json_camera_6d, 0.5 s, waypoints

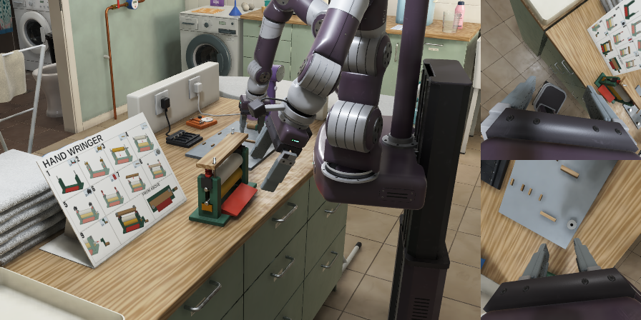R 35 -107 1967, -12 78 62, 98 -2 20, 50. L 46 16 1148, -43 75 51, -18 -62 77, 94. Base. Camera 836, 0 -92 -40
{"right": {"position": [0.035, -0.107, 1.967], "rotation": [-0.168, -0.632, 0.757, 0.979, -0.017, 0.203], "gripper": 0.050}, "left": {"position": [0.046, 0.016, 1.148], "rotation": [-0.887, -0.235, -0.398, -0.180, -0.618, 0.765], "gripper": 0.094}, "base": [0.000, 0.000, 0.000]}

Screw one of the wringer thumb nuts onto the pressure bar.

{"right": {"position": [0.052, -0.083, 2.025], "rotation": [-0.107, -0.421, 0.901, 0.994, -0.039, 0.100], "gripper": 0.050}, "left": {"position": [0.046, 0.016, 1.149], "rotation": [-0.887, -0.234, -0.398, -0.180, -0.617, 0.766], "gripper": 0.094}, "base": [0.000, 0.000, 0.000]}
